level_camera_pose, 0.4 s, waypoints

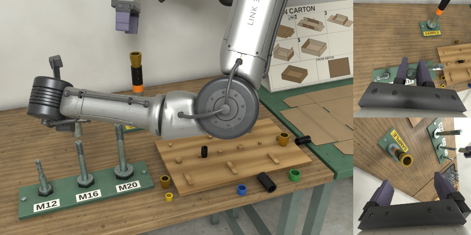R -149 371 1056, -9 91 -41, -11 -41 -90, 94. L -238 457 718, -1 67 75, 100 0 2, 23. Base. Camera 672, 0 55 84, 100 1 0
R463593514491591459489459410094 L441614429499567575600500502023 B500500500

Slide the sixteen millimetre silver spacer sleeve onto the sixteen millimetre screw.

L440634429499566575600500502013
